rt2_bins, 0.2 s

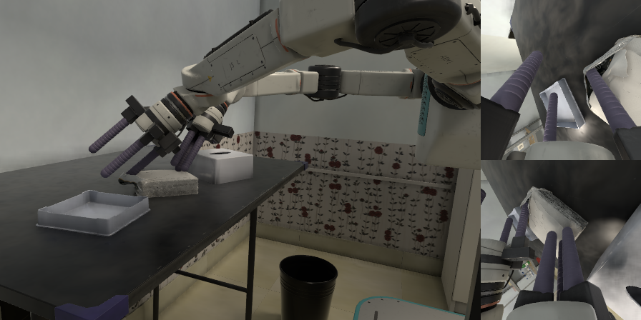R 624 395 795, 12 65 -75, 56 -67 -49, 13. L 684 543 810, 57 48 -67, -11 -76 -64, 81. Camera 191 1028 953, 40 -90 -18, -91 -42 4

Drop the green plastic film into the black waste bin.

0 128 128 128 128 128 128 225 131 131 127 130 129 130 78
